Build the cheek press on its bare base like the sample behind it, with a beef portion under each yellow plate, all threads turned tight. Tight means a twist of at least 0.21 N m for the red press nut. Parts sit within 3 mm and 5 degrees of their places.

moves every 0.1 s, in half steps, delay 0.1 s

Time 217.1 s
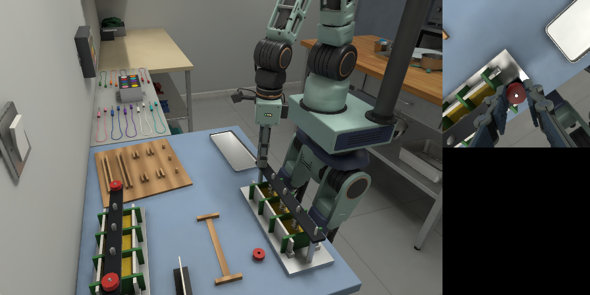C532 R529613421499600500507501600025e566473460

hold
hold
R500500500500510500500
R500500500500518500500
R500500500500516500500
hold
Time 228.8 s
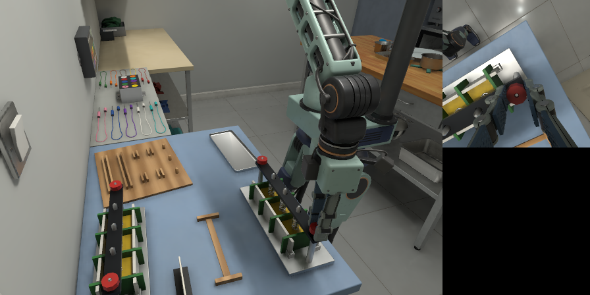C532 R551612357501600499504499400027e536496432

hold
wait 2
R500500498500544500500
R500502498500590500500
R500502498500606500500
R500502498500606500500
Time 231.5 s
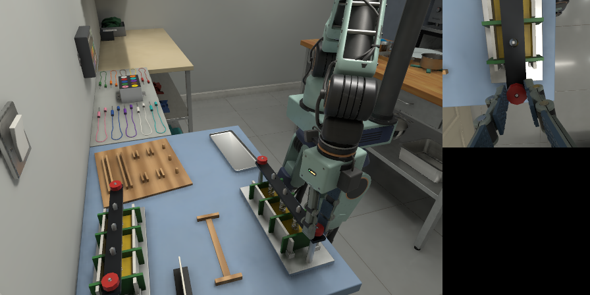C532 R550612357500600501591500542026e572487422

R500502500500502500500
hold
hold
R500502500500500500513
hold
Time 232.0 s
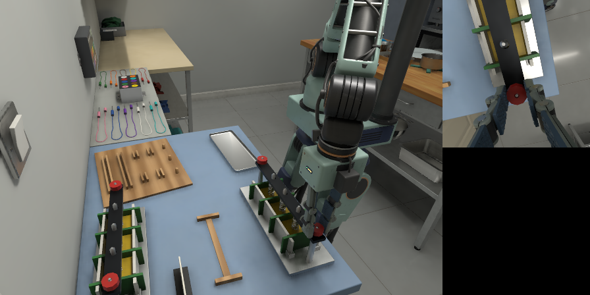C532 R550612357500600501594500533026e573487422

R500500500
hold
R500498500500492500500
R500500500500454500500
R498500500500414500500
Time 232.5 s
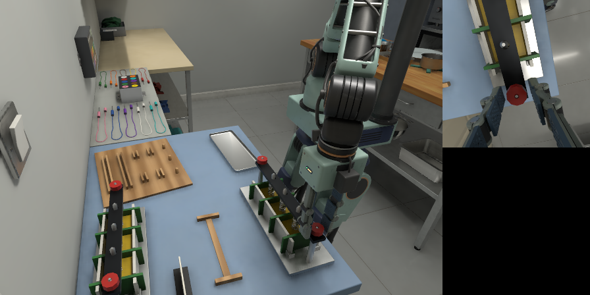C532 R550612358500600501592500539039e572487422

R498500500500396500500
R498500498500394500500
R500500498500394500500
R500500498500394500500
R500500500500392500500
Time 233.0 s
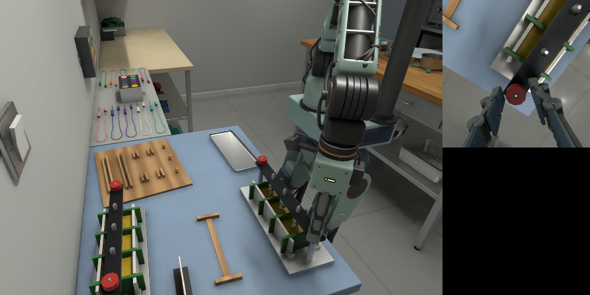C532 R550612357498600500519500598039e565487424

R500500500500392498500
R498500498500394498500
R498500498500392500500
R500500498500392500500
R502500498500394500500
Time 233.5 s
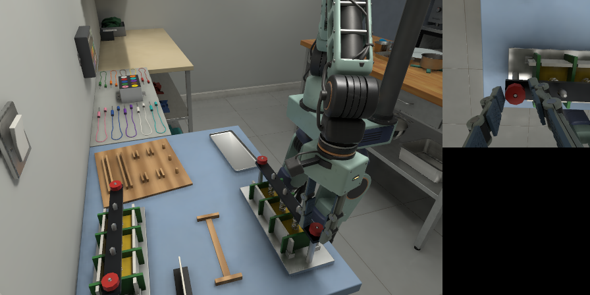C532 R550612357499600499434500575039e559487426

R500500498500396498500
R502500500500394498500
R502500500500394500500
R502500500500394500500e460514507
R502500498500394500500
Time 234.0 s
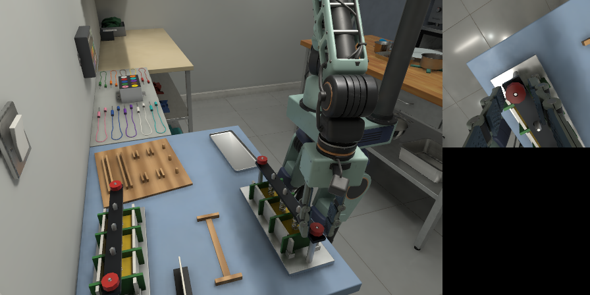C532 R550612357500600498401500484039e551489429

R500500500500394500500
R502500500500394500500
R502500500500392500500
R500502500500394500500
R500500500500392500500
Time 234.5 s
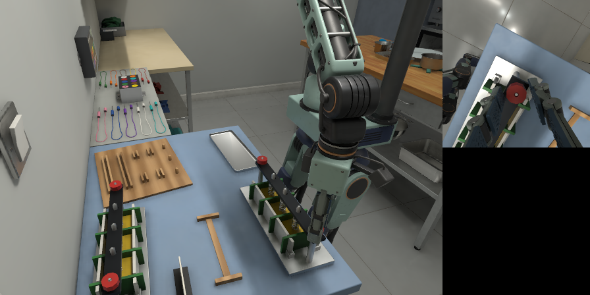C532 R551612357501600499460499408039e540494431

R502500502500392500500
R502500502500394500500
R500500500500396500500
R500500500500394500500e461532503
R500500502502392500500
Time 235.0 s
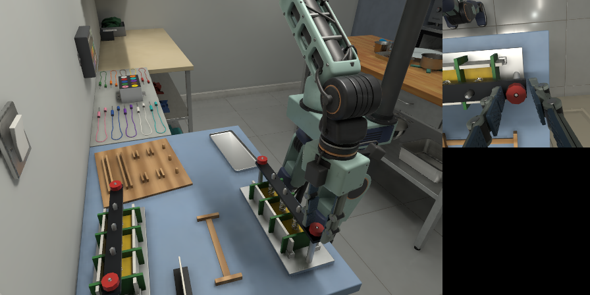C532 R551612357501600500557500418039e531500432

R498500502502398500500
R500500500500438500500
hold
R500500500500498500500
R500500500500500500460
